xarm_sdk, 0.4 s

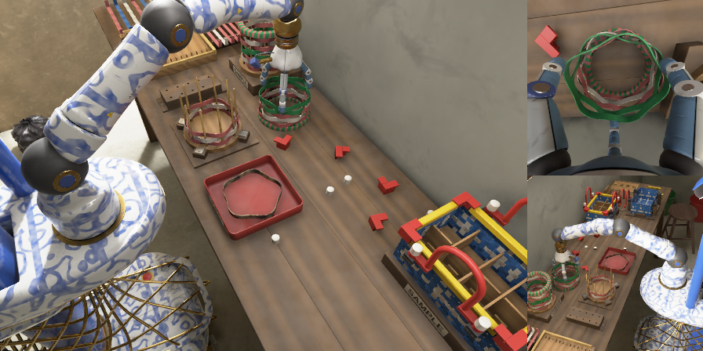R 655 138 92, 0 -1 -100, 59 81 -1, 138, tips 0 -80 147, 66 36 147, -67 37 147. Base. Camera 195 -593 757, 29 56 -77, 88 -48 -1
arm.set_servo_cartesian([655.3, 137.9, 92.2, -179.6, 0.1, 144.0])
arm.set_gripper_position(828)
arm.move_thumb(0.0, -80.2, 146.6)
arm.move_index(65.7, 35.7, 147.4)
arm.move_middle(-67.3, 36.9, 147.3)
base.move(0.0, 0.0, 0.0)

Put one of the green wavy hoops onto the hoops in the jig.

arm.set_servo_cartesian([655.1, 138.0, 118.1, -179.7, 0.0, 144.0])
arm.set_gripper_position(741)
arm.move_thumb(0.0, -62.4, 150.4)
arm.move_index(36.1, 21.7, 151.1)
arm.move_middle(-38.3, 22.7, 151.4)
base.move(-0.2, 0.0, 0.0)
